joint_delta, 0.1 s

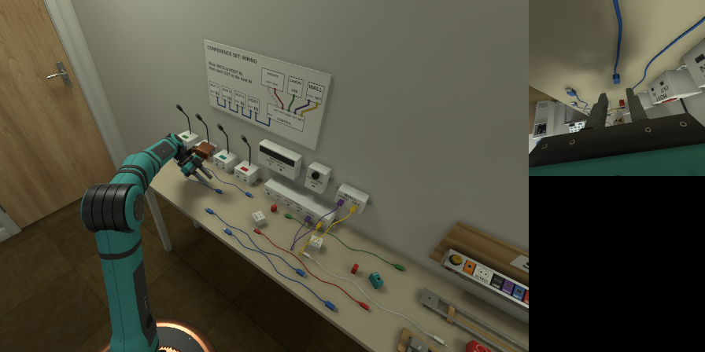R joints -52 19 93 -42 90 122, 615 456 67, 36 -63 -69, 87 49 1, 33. Base. Camera 180 -367 880, 53 54 -65, 74 -67 5

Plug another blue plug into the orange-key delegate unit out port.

R524511493511521521500
